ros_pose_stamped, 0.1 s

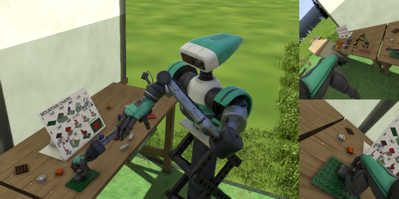R 654 -146 802, 2 0 -100, 57 -82 1, 8, tips 17 31 106, 18 63 107, 6 45 63, -10 43 56, -22 42 51. L 540 230 1241, 0 0 -100, -100 0 0, 96, tips 15 12 123, 21 -106 124, 4 -106 125, -13 -107 122, -28 -104 102. Base. Camera 945 1037 1798, -45 -78 -43, -87 49 3
right_pose: {position: {x: 0.6543, y: -0.1464, z: 0.8016}, orientation: {x: 0.955, y: 0.296, z: 0.007, w: 0.002}}
right_gripper: {position: 0.0080}
right_thumb: {thumb_x: 0.0175, thumb_y: 0.0308, thumb_z: 0.1059}
right_index: {index_x: 0.0178, index_y: 0.0625, index_z: 0.1073}
right_middle: {middle_x: 0.0061, middle_y: 0.0450, middle_z: 0.0628}
right_ring: {ring_x: -0.0100, ring_y: 0.0427, ring_z: 0.0561}
right_little: {little_x: -0.0218, little_y: 0.0422, little_z: 0.0511}
left_pose: {position: {x: 0.5400, y: 0.2305, z: 1.2409}, orientation: {x: -0.707, y: 0.707, z: -0.003, w: 0.000}}
left_gripper: {position: 0.0960}
left_thumb: {thumb_x: 0.0151, thumb_y: 0.0120, thumb_z: 0.1231}
left_index: {index_x: 0.0211, index_y: -0.1057, index_z: 0.1242}
left_middle: {middle_x: 0.0040, middle_y: -0.1062, middle_z: 0.1253}
left_ring: {ring_x: -0.0125, ring_y: -0.1069, ring_z: 0.1215}
left_little: {little_x: -0.0281, little_y: -0.1044, little_z: 0.1022}
base: {forward: 0.0000, left: 0.0000, turn_left: 0.000}

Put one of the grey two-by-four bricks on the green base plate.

right_pose: {position: {x: 0.6501, y: -0.1489, z: 0.7785}, orientation: {x: 0.956, y: 0.294, z: -0.001, w: -0.001}}
right_gripper: {position: 0.0000}
right_thumb: {thumb_x: 0.0178, thumb_y: 0.0382, thumb_z: 0.1037}
right_index: {index_x: 0.0192, index_y: 0.0531, index_z: 0.1042}
right_middle: {middle_x: 0.0061, middle_y: 0.0450, middle_z: 0.0627}
right_ring: {ring_x: -0.0102, ring_y: 0.0430, ring_z: 0.0565}
right_little: {little_x: -0.0214, little_y: 0.0423, little_z: 0.0512}
left_pose: {position: {x: 0.5434, y: 0.2299, z: 1.2388}, orientation: {x: -0.707, y: 0.707, z: -0.002, w: -0.001}}
